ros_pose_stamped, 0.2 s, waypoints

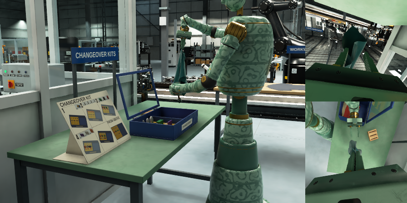R 438 -212 495, 4 31 -95, 93 34 15, 2. L 440 -111 201, 17 -98 -9, 98 17 0, 46. Base. Camera -100 2101 504, 31 -93 -17, -95 -32 -1
right_pose: {position: {x: 0.4377, y: -0.2122, z: 0.4950}, orientation: {x: -0.559, y: -0.814, z: -0.140, w: 0.074}}
right_gripper: {position: 0.0020}
left_pose: {position: {x: 0.4402, y: -0.1106, z: 0.2006}, orientation: {x: 0.477, y: 0.565, z: -0.432, w: 0.517}}
left_gripper: {position: 0.0463}
base: {forward: 0.0000, left: 0.0000, turn_left: 0.000}

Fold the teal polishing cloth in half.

right_pose: {position: {x: 0.4379, y: -0.2127, z: 0.4948}, orientation: {x: -0.559, y: -0.814, z: -0.140, w: 0.074}}
right_gripper: {position: 0.0000}
left_pose: {position: {x: 0.4439, y: -0.1350, z: 0.2002}, orientation: {x: 0.486, y: 0.557, z: -0.441, w: 0.509}}
